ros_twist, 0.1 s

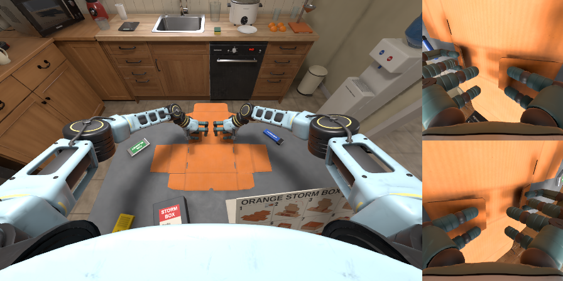R 560 -41 37, 3 58 -81, -3 81 58, 39, tips 19 -28 112, 19 27 112, -19 27 112, -19 -27 112. L 559 43 35, 3 -58 -81, 2 81 -58, 39, tips 19 28 112, 19 -27 112, -19 -27 112, -19 27 112. Base. Head 0 57. Camera 124 0 661, 54 0 -84, 0 -100 0

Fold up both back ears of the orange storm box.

right_twist: {linear: {x: -0.088, y: -0.069, z: 0.159}, angular: {x: -0.26, y: 0.08, z: -0.01}}
right_gripper: {position: 0.040}
right_thumb: {thumb_x: 0.000, thumb_y: 0.000, thumb_z: 0.000}
right_index: {index_x: 0.000, index_y: 0.000, index_z: 0.000}
right_middle: {middle_x: 0.000, middle_y: 0.000, middle_z: 0.000}
right_ring: {ring_x: 0.000, ring_y: 0.000, ring_z: 0.000}
left_twist: {linear: {x: -0.093, y: 0.067, z: 0.159}, angular: {x: 0.36, y: 0.01, z: -0.01}}
left_gripper: {position: 0.040}
left_thumb: {thumb_x: 0.000, thumb_y: 0.000, thumb_z: 0.000}
left_index: {index_x: 0.000, index_y: 0.000, index_z: 0.000}
left_middle: {middle_x: 0.000, middle_y: 0.000, middle_z: 0.000}
left_ring: {ring_x: 0.000, ring_y: 0.000, ring_z: 0.000}
cmd_vel: {linear: {x: 0.000, y: 0.000}, angular: {z: 0.00}}
head: {pan: 0.00, tilt: 0.00}
